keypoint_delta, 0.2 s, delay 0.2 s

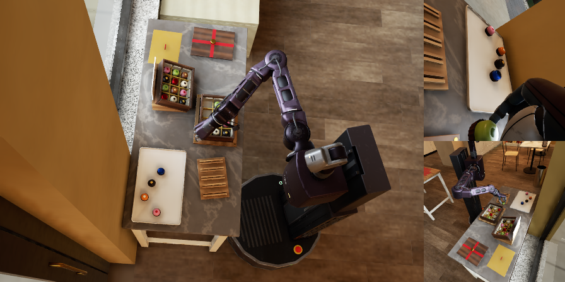R 87 1767 655, -23 96 18, -70 -4 -72, 13, tips 13 21 104, 12 58 105, 5 37 58, -8 35 51, -18 33 47. Base. Camera 2683, 7 94 34, 100 -8 0

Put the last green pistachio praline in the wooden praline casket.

R531512584491498492510500511t500504499i500496499m500500500r500500500l500500500 B500500500
